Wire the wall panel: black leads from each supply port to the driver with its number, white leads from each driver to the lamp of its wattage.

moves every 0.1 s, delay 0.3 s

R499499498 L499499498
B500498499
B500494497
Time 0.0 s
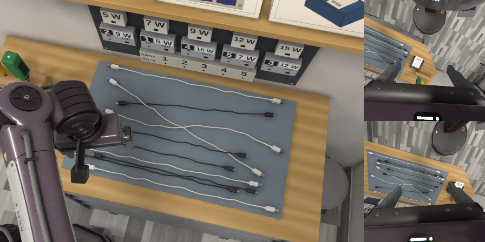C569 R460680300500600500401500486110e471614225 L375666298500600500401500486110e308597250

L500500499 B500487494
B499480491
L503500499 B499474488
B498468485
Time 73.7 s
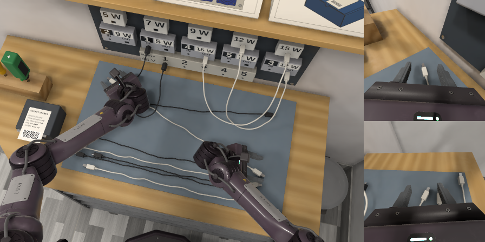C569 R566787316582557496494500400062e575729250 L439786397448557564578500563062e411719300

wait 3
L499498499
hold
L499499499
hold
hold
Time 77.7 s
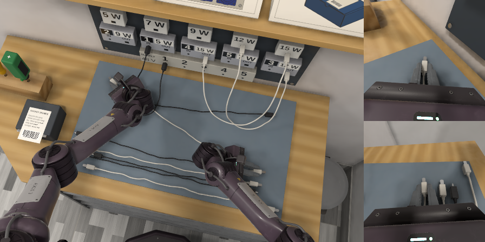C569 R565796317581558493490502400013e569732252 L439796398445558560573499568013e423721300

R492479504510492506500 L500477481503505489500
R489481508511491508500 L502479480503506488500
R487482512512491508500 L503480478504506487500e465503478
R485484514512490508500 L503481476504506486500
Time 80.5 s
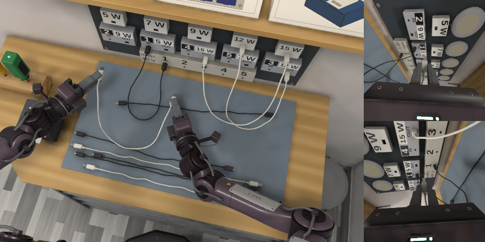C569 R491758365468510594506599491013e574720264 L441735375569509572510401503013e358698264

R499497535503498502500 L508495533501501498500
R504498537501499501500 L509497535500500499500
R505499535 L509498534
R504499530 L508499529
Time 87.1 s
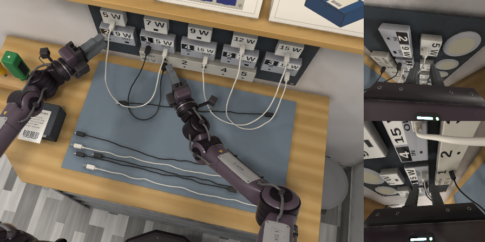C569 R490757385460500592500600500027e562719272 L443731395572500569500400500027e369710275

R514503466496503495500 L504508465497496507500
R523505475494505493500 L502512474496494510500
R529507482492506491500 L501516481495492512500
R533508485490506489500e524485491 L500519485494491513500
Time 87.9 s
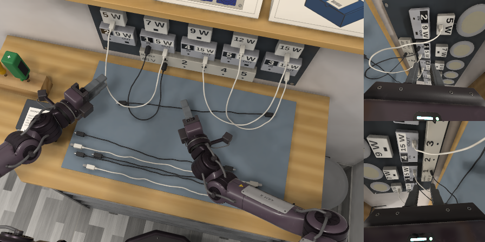C569 R507761360475523594520596481027e585713260 L445741369557526578524404514027e357697262

R535507485490508489500 L498517485493491514500
R535507486491507488500 L498517486493490514500
R535507487491507488500 L499517488493490514500
R533506488490508489500 L499516490494490514500
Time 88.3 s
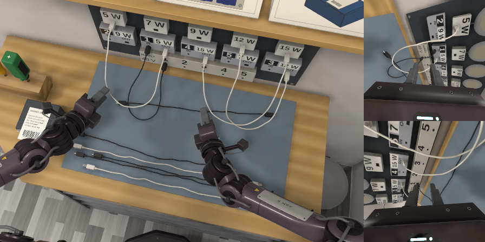C569 R521764355489539592531589466027e591708256 L444749364540542581539412527027e357697262

R531506490490507489500 L499515493494490514500e517525510
R529507492490507489500 L500516495493490515500
R528507493490508489500 L501515498493490515500
R527506493490508489500 L501515499493490514500
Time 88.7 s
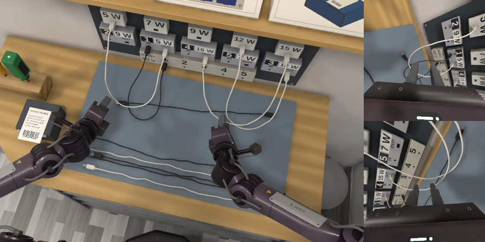C569 R538767349510553584543574448027e597704251 L443757359514558580552427544027e362707265

R527506493490507488500 L500514498493490514500
R527506493490507488500 L500514497493490514500
R527505493490508489500 L501513498494490514500
R527505493490508489500 L501513498494490514500
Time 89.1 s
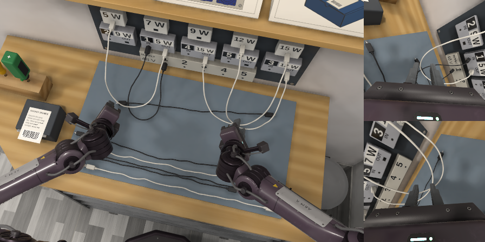C569 R549770347527561575547559435027e597704250 L444763359491566574558443558027e370716270

R527505492490508488500 L501512498493490514500
R527504492490508488500 L501512497493490514500
R525505495490507489500 L501512499494491513500
R523506500491506490500 L501512503494492512500
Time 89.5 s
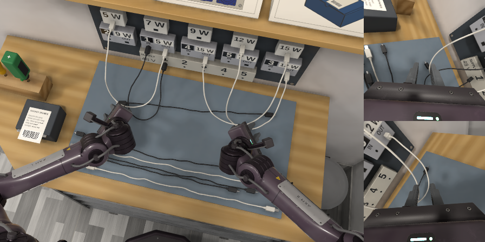C569 R561773345546565561548540422027e595709248 L444770358466569564558462572027e381720280

R518508508492506491535 L502513508495492511535
R513509517494505493500 L503513514496493509500
R509510523495504494500 L504512519496495507500
R507512527495504494500 L505512521496496506500
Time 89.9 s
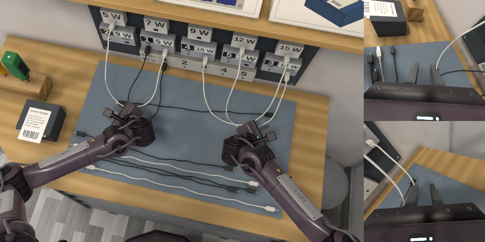C569 R573776345564563544543518412027e588716252 L445776360442565549552483583027e399725289

R505512528495503495500 L505512521497496506500
R505511528496503495500 L505512522498496506500
R504510525497503496500 L504511519498497505500
R503507519498502497500 L503508514498497504500
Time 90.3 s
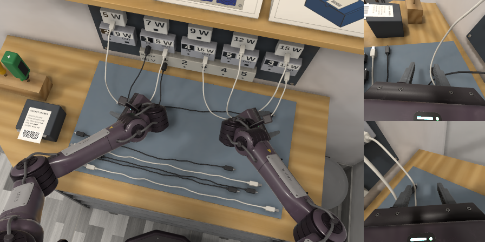C569 R576781356571560536540508408062e580717261 L447781368433562542548493588051e410726294

R502504511498501498500 L501505509499498503500
R501501505499500499500 L500501504
R500499501500500499500 L499499500500500500500
hold
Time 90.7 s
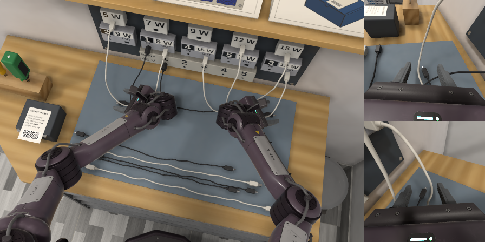C569 R578786367576558530536501407062e566715274 L449786377426557536543500590062e427722299

hold
hold
hold
hold
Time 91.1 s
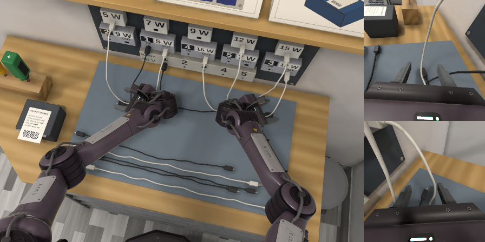C569 R578786367577557530536500407062e564715275 L449786377426557535543500590062e428722299

L499499499
R499499499 L498500499
hold
L499499499
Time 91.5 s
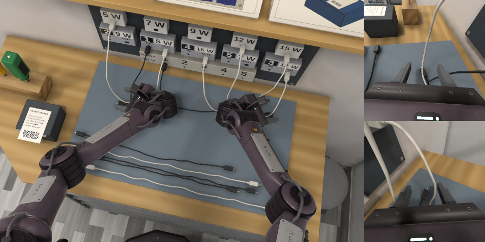C569 R579786367577557530536500407062e564715275 L449786377426557535543500590062e428722299

hold
hold
hold
R494495496500500500472 L499496496500500500472
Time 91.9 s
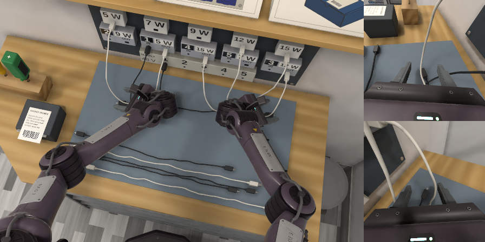C569 R578786367577557530536500407062e564715275 L448787377426557535543500590062e428722299

R488490494 L498493493
R482485491 L496491489
R477482488 L495489487
R478485480 L494491485
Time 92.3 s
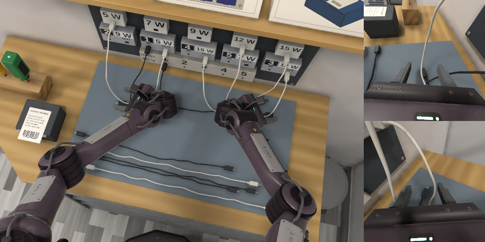C569 R576785366576557530536500407062e565715275 L448785376426557535543500590062e426723299

R483491472500501500500 L493494484500499500500
R489497464500502500500 L493498483500498500500
R493501459500503500500 L493501482500497500500
R497504459500503500500 L492503483500497500500
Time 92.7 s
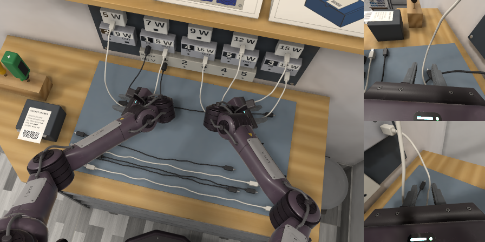C569 R567779358576557530536500407034e569719269 L446782370426557535543500590034e418725297

R502506463500503499500 L492506486500498500500
R512512473500503499500 L490509492500497501500
R522518484500503500500 L490513499500497501500
R528521491500503500500 L491515503500498500500
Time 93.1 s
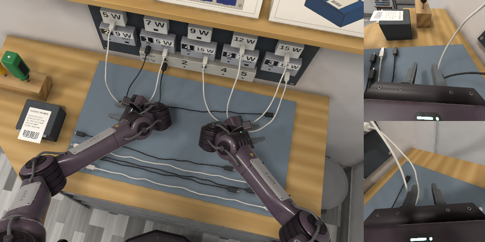C569 R566780341578557527532500405034e575724258 L443783363425558533539500592034e414727294

R529520497500502500500 L492514505500498499500
R522513508500501500500 L495509507
R515506519500501500500 L498504510500499500500
R509502528 L501501512
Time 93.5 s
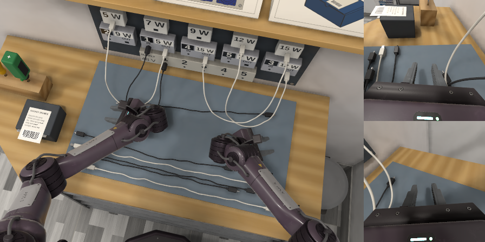C569 R577789337579557524528500404034e579722256 L439790364423557529536500593034e415727293

R507500533 L502500513
R506499534 L502500514
R506499533 L502500513
R506499532 L503499512
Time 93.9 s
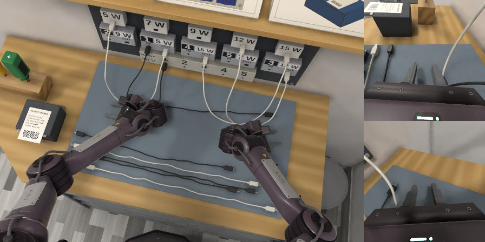C569 R583791349579557523527500404034e574720264 L439791370423557528535500594034e420726296

R505499530 L504499511
R499500522 L507501508
R493502513 L510503504
R489504505 L512504501
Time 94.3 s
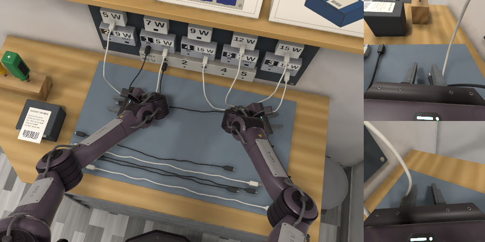C569 R585792364579557523527500404034e562716276 L441792376423557528535500594034e427723298

R487505500 L513504499
R488505498 L510505498
R491504498 L507504498
R495502498 L504502498
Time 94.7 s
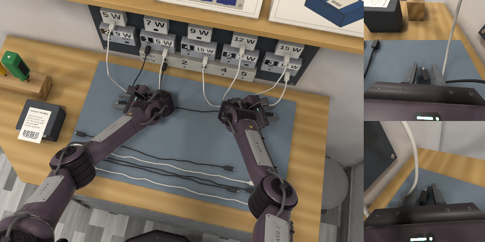C569 R582793368579557523527500404034e555715279 L445794378423557528535500594034e434722299

hold
hold
R499498497
hold
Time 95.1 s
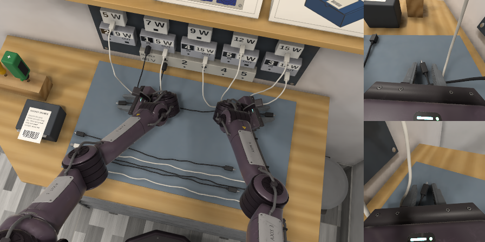C569 R579796368579557523528500404034e549715280 L448796378423557529535500594034e442720299

hold
hold
hold
L499498497
R499497497 L498497496
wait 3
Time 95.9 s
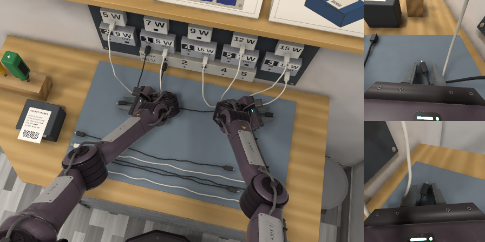C569 R579796368579557523528500404034e550715280 L448796378423557529535500594034e442720299

R500501498 L500501498
R500503498500501500466 L499503498501500500466
R500501497 L499502498
hold
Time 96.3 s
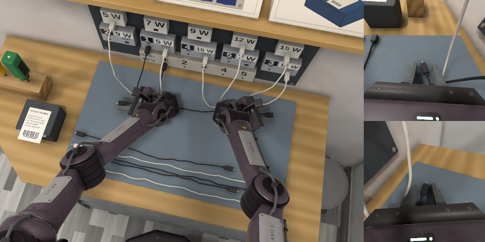C569 R579796368579557523528500404034e549716280 L448796377423557529535500594034e442720299

hold
hold
hold
hold
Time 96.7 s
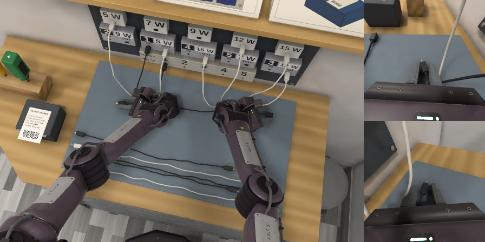C569 R579797368579557522527500404018e547715281 L448797377423557529535500594013e443720298

hold
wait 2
R500499498500500500510 L501497498
R499499498500500500507 L503495498
R498498497 L503496498
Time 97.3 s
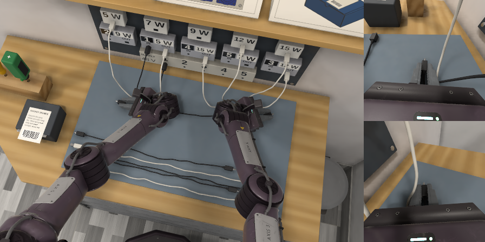C569 R579797368579557522527500404013e547715281 L448797377423557529535500594013e443720298

R498497497 L503497498
R498497496
R497499496
hold
